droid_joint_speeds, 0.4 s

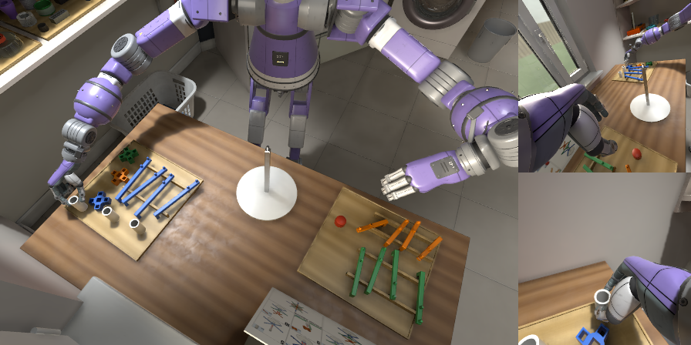R joints 47 61 -33 56 57 -27 64, 557 -588 67, 47 28 -84, 51 -86 0, 13, tips 15 27 124, 15 66 125, 6 44 65, -10 41 57. L joints 81 54 -30 71 104 -100 -42, 499 318 320, -16 -20 -97, -47 88 -11, 45, tips 15 -17 124, 21 -77 125, 4 -77 125, -12 -78 122. Torso joints 479. Base. Camera 871 60 918, -51 -8 -86, -15 99 -1

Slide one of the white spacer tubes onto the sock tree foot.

[-0.25, 0.31, 0.09, 0.91, -0.58, -0.38, 0.95, 1.00, 0.000, 0.000, 0.000, 0.000, 0.000, 0.000, 0.000, 0.003, -0.003, -0.003, 0.007, -0.005, -0.01, 0.00, 0.00, -0.01, 0.00, 0.00, -0.01, 0.53, 0.000, 0.000, 0.000, 0.000, 0.000, 0.000, 0.000, 0.000, 0.000, 0.000, 0.000, 0.000, 0.003, 0.000, 0.000, 0.000]
